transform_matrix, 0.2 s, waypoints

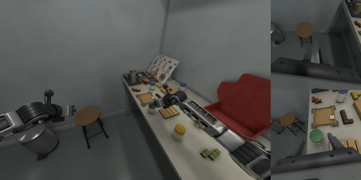R 585 -215 922, 65 27 -71, 38 -92 0, 78. L 522 301 975, 70 1 -71, 1 -100 0, 22. Base. Camera 128 -11 1359, 82 -11 -56, -13 -99 0
right matrix: 0.656 0.382 0.651 0.585 0.271 -0.924 0.268 -0.215 0.705 0.001 -0.710 0.922; gripper: 0.078
left matrix: 0.711 0.006 0.703 0.522 0.002 -1.000 0.006 0.301 0.703 -0.003 -0.711 0.975; gripper: 0.022
base: 0.000 0.000 0.000

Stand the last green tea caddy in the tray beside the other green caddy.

right matrix: 0.655 0.382 0.652 0.594 0.272 -0.924 0.269 -0.211 0.705 0.001 -0.709 0.905
